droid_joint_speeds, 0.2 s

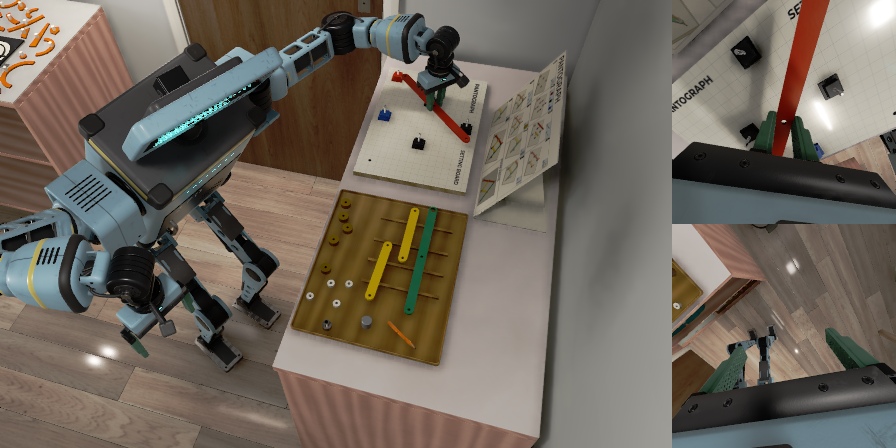R joints 19 124 30 118 126 -86 40, 394 -338 236, 0 0 -100, 0 -100 0, 110. L joints 118 90 -76 84 -91 100 -30, 403 647 107, 0 -1 -100, -40 -92 1, 22. Torso joints 346. Base. Camera 994 -493 1239, -39 45 -80, 78 62 -4

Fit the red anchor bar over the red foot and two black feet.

[-0.01, 0.00, 0.00, 0.00, 0.00, 0.00, 0.00, 0.00, -0.11, 0.24, 0.05, -0.38, -0.03, -0.07, -0.32, 0.85, 0.000, 0.000, 0.000, 0.00]
